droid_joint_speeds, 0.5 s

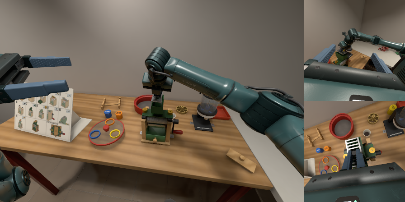R joints 89 3 -73 77 -126 93 71, 579 49 1170, 54 3 -84, -4 -100 -6, 13. L joints 31 37 37 137 -74 87 -5, 328 233 1353, 55 -83 -7, -83 -54 -12, 110. Torso joints 490. Base. Camera 117 12 1438, 82 11 -56, 14 -99 0

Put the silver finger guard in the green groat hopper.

[-0.10, 0.07, 0.06, 0.03, 0.06, -0.10, 0.00, 1.00, 0.00, 0.00, 0.00, 0.00, 0.00, 0.00, 0.00, 0.00, 0.000, 0.000, 0.000, 0.000]
